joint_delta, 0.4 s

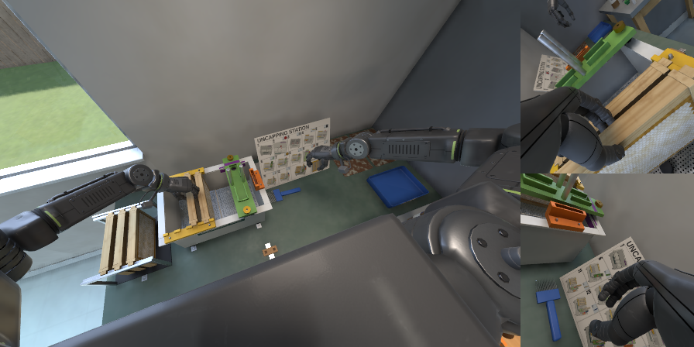R joints 92 83 -131 107 91 -17 -18, 423 -361 296, 0 0 -100, 82 57 0, 24, tips 13 21 104, 20 57 105, 5 57 105, -9 34 56, -18 33 50. L joints 64 43 -96 82 111 -44 -70, 483 139 245, 0 0 -100, 1 100 0, 21, tips 13 -23 104, 20 -57 105, 5 -57 105, -8 -35 47, -18 -35 43. Torso joints 933. Base. Head -19 57. Camera 121 -24 863, 51 -18 -84, -33 -94 0

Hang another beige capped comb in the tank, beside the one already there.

R500500500500501501499499t500500500i500500500m500500500r500500499l500500500 L492494503488501502491485t503474490i499513496m499513495r500500500l500500500 B500500500 E500500
